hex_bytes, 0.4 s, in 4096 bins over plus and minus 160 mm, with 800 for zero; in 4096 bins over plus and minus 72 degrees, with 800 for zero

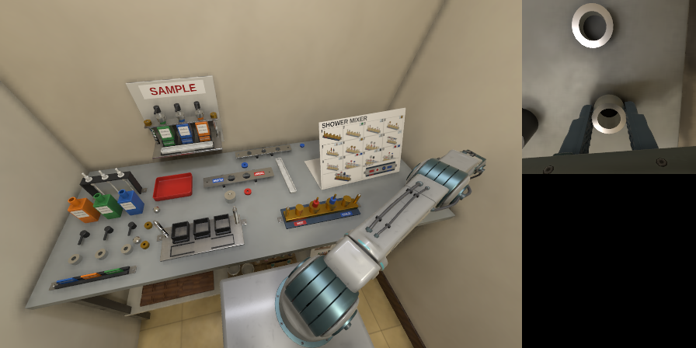R 705 712 481, 0 100 0, 98 0 21, 34. Base. Head -12 49. Camera 736, 0 75 66, 100 0 0

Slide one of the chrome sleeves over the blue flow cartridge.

84F569610800800800C7F800800800800800
